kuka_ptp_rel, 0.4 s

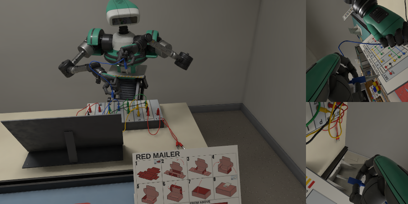R joints 67 28 -58 98 61 -42 -71, 605 61 259, 86 23 -45, -27 96 -4, 2, tips 18 34 106, 18 57 108, 6 45 63, -10 42 57, -22 41 52. L joints 79 50 -45 112 62 -59 -48, 593 135 426, 89 13 -43, -15 99 -1, 2, tips 16 -33 107, 19 -57 107, 6 -45 63, -10 -43 56, -22 -42 51. Torso joints 265. Base. Camera 1865 448 924, -87 -11 -48, -13 99 0

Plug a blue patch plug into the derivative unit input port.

R: PTP_REL {A1 -5.01, A2 13.49, A3 4.69, A4 7.89, A5 6.49, A6 2.61, A7 -2.93}
R: GRIP(0.0)
R: SET_ring({ring_x -0.3, ring_y 1.2, ring_z -0.5})
L: PTP_REL {A1 -10.15, A2 3.04, A3 -3.78, A4 1.53, A5 0.76, A6 13.41, A7 -7.21}
L: GRIP(0.0)
